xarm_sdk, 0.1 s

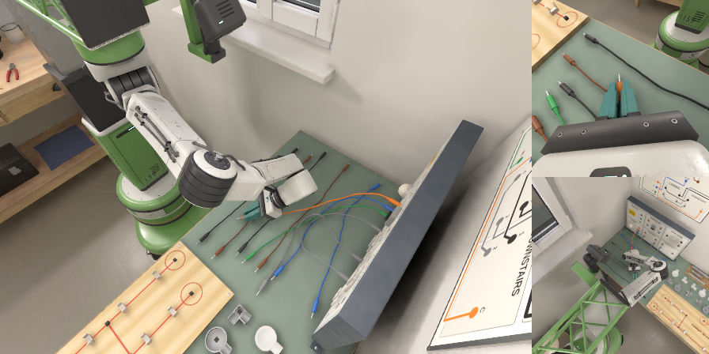R 662 46 880, -52 -57 -64, -73 68 -1, 10. Base. Camera 994 -226 1691, -39 43 -81, 76 65 -2
arm.set_servo_cartesian([662.2, 45.5, 880.4, -178.7, -50.3, -134.0])
arm.set_gripper_position(91)
base.move(0.0, 0.0, 0.0)

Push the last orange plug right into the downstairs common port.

arm.set_servo_cartesian([660.4, 47.4, 882.1, -179.8, -50.0, -133.3])
arm.set_gripper_position(1)
base.move(0.1, 0.0, 0.0)
